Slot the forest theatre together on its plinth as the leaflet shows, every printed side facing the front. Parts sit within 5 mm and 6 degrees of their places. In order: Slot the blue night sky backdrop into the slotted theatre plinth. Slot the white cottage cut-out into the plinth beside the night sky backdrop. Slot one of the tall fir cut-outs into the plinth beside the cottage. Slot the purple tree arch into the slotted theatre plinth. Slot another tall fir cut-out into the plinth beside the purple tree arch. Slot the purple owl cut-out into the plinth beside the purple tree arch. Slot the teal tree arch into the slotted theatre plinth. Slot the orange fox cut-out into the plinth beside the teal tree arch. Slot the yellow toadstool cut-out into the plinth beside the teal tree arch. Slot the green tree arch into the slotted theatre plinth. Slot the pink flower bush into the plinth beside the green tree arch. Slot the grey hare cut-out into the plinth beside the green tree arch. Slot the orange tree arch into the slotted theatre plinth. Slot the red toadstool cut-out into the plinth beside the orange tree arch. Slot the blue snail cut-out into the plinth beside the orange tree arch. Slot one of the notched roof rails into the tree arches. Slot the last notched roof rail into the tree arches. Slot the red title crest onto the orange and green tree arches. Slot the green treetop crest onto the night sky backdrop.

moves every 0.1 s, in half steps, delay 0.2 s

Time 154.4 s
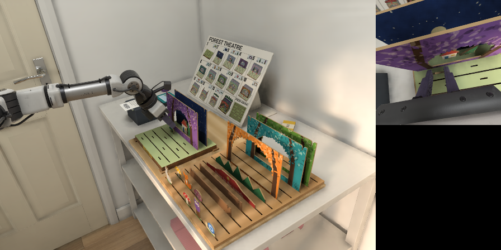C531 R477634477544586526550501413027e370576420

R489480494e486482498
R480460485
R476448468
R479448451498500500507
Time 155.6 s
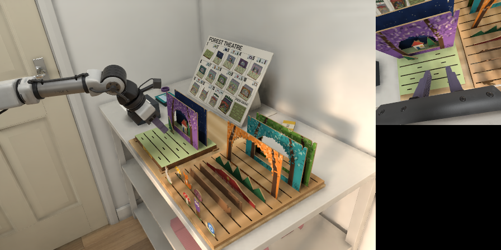C531 R473620445544586526550500414034e357568415

R541494399e545496525
R542494401e561500527
R544496401e566504530
R544496401
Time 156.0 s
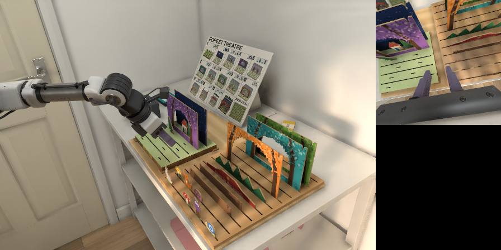C531 R480618424544586526550500414034e363568419

R540502401
R538504400
R535514398e598516518
R526524399e597518512
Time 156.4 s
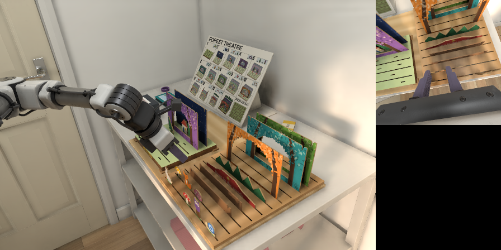C531 R489617403544586525550500413034e379570424

R515536409e584528504
R505544422e567536497
R502542444e549534493
R503536462e533524495
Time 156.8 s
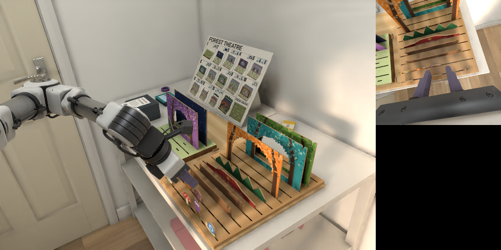C531 R494622382544586525550500413034e399574427

R503522480
hold
hold
hold
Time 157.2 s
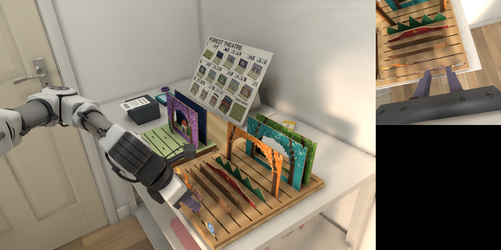C531 R494629373544586525550500413034e407580426

hold
R505512505
R511522508
R511526508
R509520505
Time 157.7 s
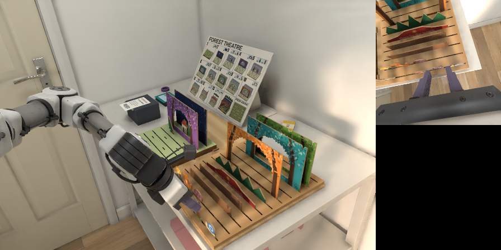C531 R495630373544586525550500413034e407580426

R507516505
R508514503
R506510503
hold
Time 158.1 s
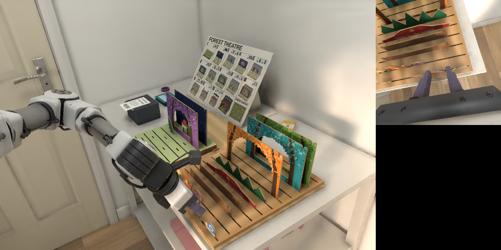C531 R497635375544586525550499413034e407582425

hold
R498500500500500500466
hold
R500500500
hold
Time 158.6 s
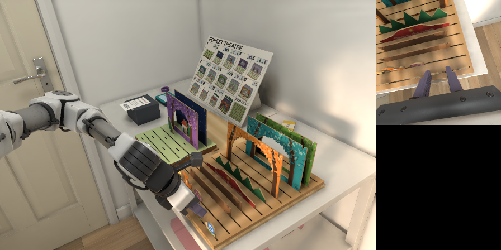C531 R497636375544586525550499413034e407583425

hold
hold
R500498500
R500484500
R500468502
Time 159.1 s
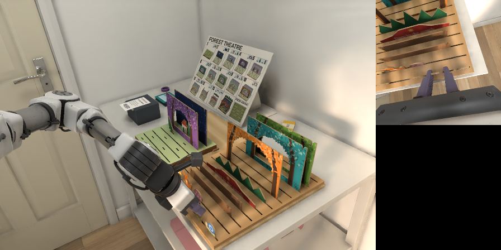C531 R497636375544586525550499413024e407583425

R501454508e501474506
R501444518e493466509
R504440543502500502500e480458509
R507444568504500503500e464458509
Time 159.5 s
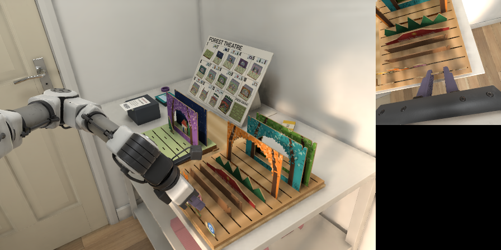C531 R498630376544586525550499413024e407580426

R505458590504500503500e451462505
R502474601504500501500e439470501
R493494608504500501500e432478496
R487510609506500503500
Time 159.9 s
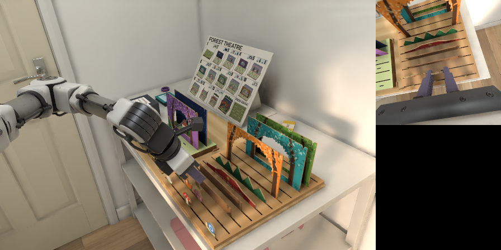C531 R499619388543586526550502413024e400572427

R481520608
R479524606504500503500
R477524606506500503500e453500489
R477522606e461494490
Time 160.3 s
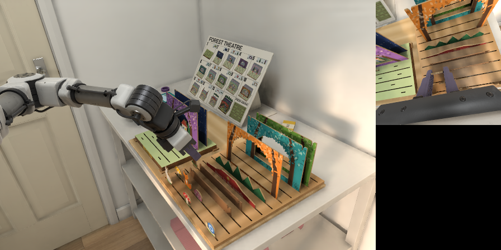C531 R497620411542586529550505413024e387569426

R475520608506498503500e467494491
R475518606e475498492
R477516602504500501500e481500493
R480516596504500501500e486498496
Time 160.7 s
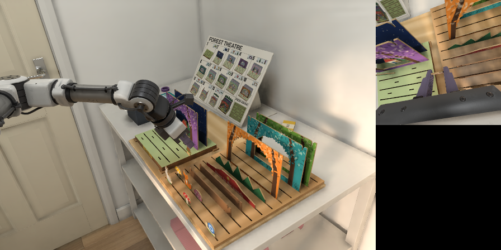C531 R492625433540586532550509414024e378569424

R487516575
R493516550
R496510526
hold
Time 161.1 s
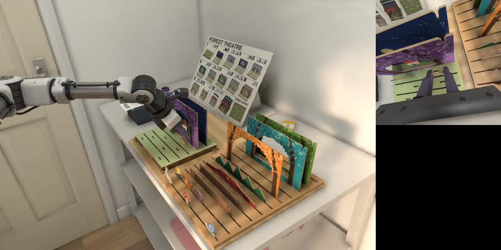C531 R489628453539585534550511414024e375569423

hold
hold
R502504498
R502508498
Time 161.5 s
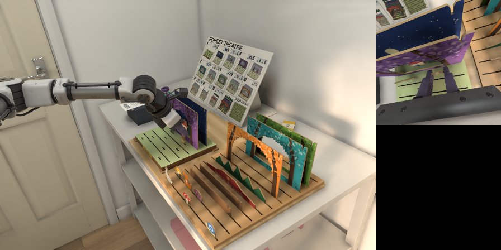C531 R488630456539585534550512414024e375570423

R502510498
R500508500
R503506496
R503504494
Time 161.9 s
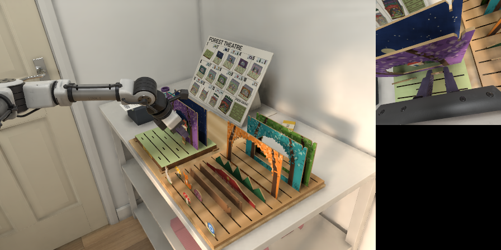C531 R489631456539585534550512414024e376570423

R503502496492500497500
R498502502485500492500
R497504504483500492500
R497506504487500492500
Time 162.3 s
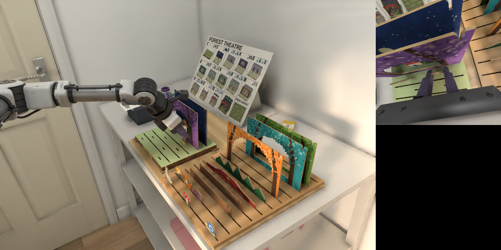C531 R489632456540586532550509414024e375571423

hold
hold
hold
R500506498
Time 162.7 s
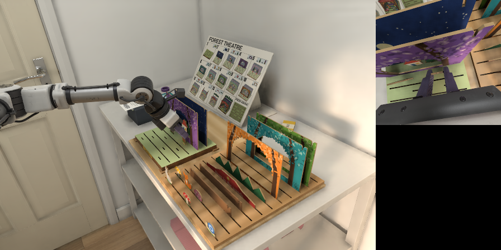C531 R488633457544586526550500414024e373574422

R500510500498502500510
R500508500498502500505
hold
R500502498
hold
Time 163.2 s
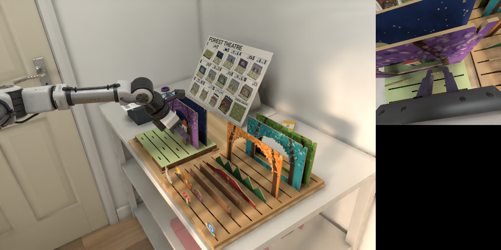C531 R488634457544586525550500413024e373574422

hold
R498496500e500488502
R488478496
R479458489
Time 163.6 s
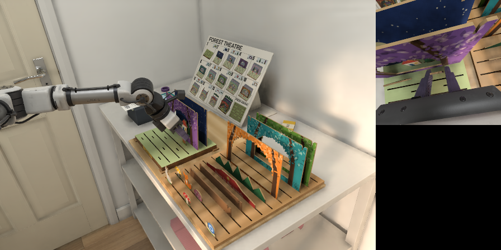C531 R488634456544586525550500413029e373575422

R477440479503508507500
R480434473507518511500
R492436469506526515500
R503444468506530517496e515438510
